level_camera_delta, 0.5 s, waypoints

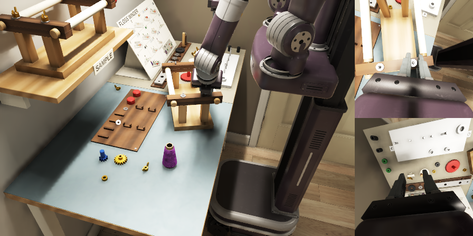R 196 500 1369, 1 100 0, -26 0 -96, 45. L 111 548 847, 9 81 58, 99 -1 -15, 19. Base. Camera 700, 1 63 78, 100 -1 0

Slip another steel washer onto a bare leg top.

L500499499500500500516 B500500500
